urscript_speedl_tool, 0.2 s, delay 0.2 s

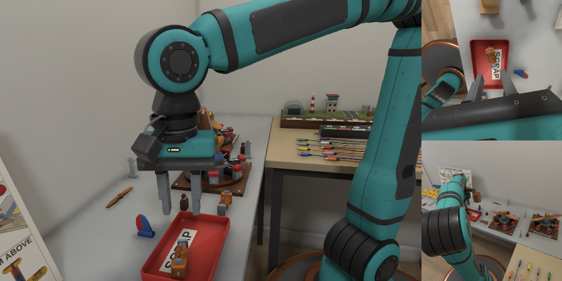R -55 234 363, 0 100 1, -100 0 5, 36. Camera 341, -1 32 95, 100 3 0

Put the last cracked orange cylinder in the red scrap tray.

speedl(in_tool([-0.227, -0.083, 0.013, 0.03, -0.24, 0.31]), a=5)
rq_move(171)
